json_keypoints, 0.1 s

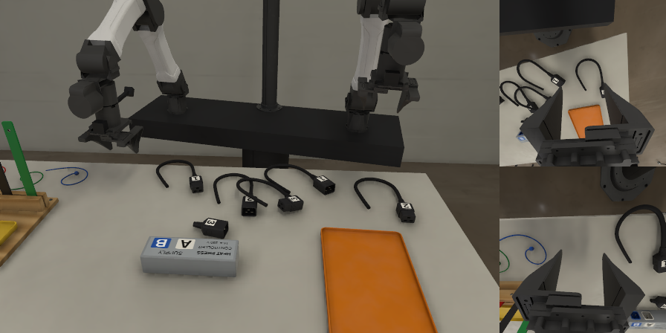R 398 -303 81, -2 -3 -100, -6 100 -3, 73. L 279 343 213, -4 -1 -100, -2 100 -1, 75. Camera 1193 266 539, -84 -23 -49, -26 97 -1
{"right": {"points": [399.7, -298.6, 200.8, 400.2, -349.1, 82.4, 394.9, -256.1, 79.3]}, "left": {"points": [284.3, 344.4, 332.7, 278.1, 390.5, 212.3, 279.9, 295.5, 213.4]}}

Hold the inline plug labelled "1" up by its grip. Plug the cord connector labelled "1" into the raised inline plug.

{"right": {"points": [398.4, -294.0, 199.0, 402.1, -338.0, 80.1, 396.6, -256.2, 78.0]}, "left": {"points": [284.0, 339.8, 328.2, 279.8, 380.4, 208.2, 283.9, 298.4, 208.4]}}
